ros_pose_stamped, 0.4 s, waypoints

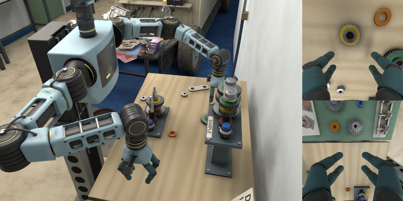R 324 -384 166, 0 0 -100, -100 5 0, 43, tips 19 -30 131, 19 29 131, -19 30 131, -19 -30 131. L 563 217 45, -1 0 -100, -5 -100 0, 84, tips 18 50 131, 19 -50 131, -19 -50 131, -19 50 131. Base. Camera 488 -872 828, -18 78 -60, 98 19 -5
right_pose: {position: {x: 0.3242, y: -0.3842, z: 0.1656}, orientation: {x: -0.690, y: 0.723, z: 0.003, w: 0.000}}
right_gripper: {position: 0.0430}
right_thumb: {thumb_x: 0.0186, thumb_y: -0.0298, thumb_z: 0.1311}
right_index: {index_x: 0.0186, index_y: 0.0295, index_z: 0.1308}
right_middle: {middle_x: -0.0186, middle_y: 0.0298, middle_z: 0.1306}
right_ring: {ring_x: -0.0186, ring_y: -0.0304, ring_z: 0.1307}
left_pose: {position: {x: 0.5635, y: 0.2171, z: 0.0453}, orientation: {x: 1.000, y: -0.024, z: -0.003, w: 0.000}}
left_gripper: {position: 0.0839}
left_thumb: {thumb_x: 0.0183, thumb_y: 0.0502, thumb_z: 0.1307}
left_index: {index_x: 0.0186, index_y: -0.0499, index_z: 0.1310}
left_middle: {middle_x: -0.0186, middle_y: -0.0498, middle_z: 0.1310}
left_ring: {ring_x: -0.0186, ring_y: 0.0498, ring_z: 0.1311}
base: {forward: 0.0000, left: 0.0000, turn_left: 0.000}

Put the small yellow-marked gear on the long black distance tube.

right_pose: {position: {x: 0.3200, y: -0.3852, z: 0.1673}, orientation: {x: -0.690, y: 0.723, z: 0.002, w: 0.003}}
right_thumb: {thumb_x: 0.0186, thumb_y: -0.0300, thumb_z: 0.1311}
right_index: {index_x: 0.0186, index_y: 0.0298, index_z: 0.1309}
right_middle: {middle_x: -0.0186, middle_y: 0.0296, middle_z: 0.1307}
right_ring: {ring_x: -0.0186, ring_y: -0.0309, ring_z: 0.1312}
left_pose: {position: {x: 0.5597, y: 0.2167, z: 0.0485}, orientation: {x: 1.000, y: -0.024, z: -0.001, w: -0.001}}
left_gripper: {position: 0.0837}
left_thumb: {thumb_x: 0.0183, thumb_y: 0.0500, thumb_z: 0.1307}
left_index: {index_x: 0.0186, index_y: -0.0503, index_z: 0.1310}
left_middle: {middle_x: -0.0186, middle_y: -0.0503, middle_z: 0.1310}
left_ring: {ring_x: -0.0186, ring_y: 0.0494, ring_z: 0.1311}
base: {forward: 0.0577, left: 0.0042, turn_left: -0.001}
